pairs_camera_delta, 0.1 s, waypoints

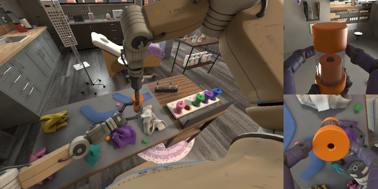R -22 14 480, 0 67 74, 6 74 -67, 51, tips 0 -34 146, 0 34 146. L -27 64 530, 74 -48 47, -67 -53 52, 43, tips 0 29 146, 0 -30 146. Base. Head -22 46. Camera 1507, 0 -69 -72

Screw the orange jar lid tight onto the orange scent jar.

R: position x=-1 y=+0 z=-1 rotation rx=-0.1 ry=+18.7 rz=+20.8 grip=-14 thumb thumb_x=+0 thumb_y=+31 thumb_z=-11 index index_x=+0 index_y=-43 index_z=-17 | L: position x=+0 y=+0 z=+0 rotation rx=-0.2 ry=-0.3 rz=+0.0 grip=-15 thumb thumb_x=+0 thumb_y=-29 thumb_z=-11 index index_x=+0 index_y=+44 index_z=-20 | base forward=+0 left=+0 turn_left=+0.0 | head pan=+0.5 tilt=+0.1
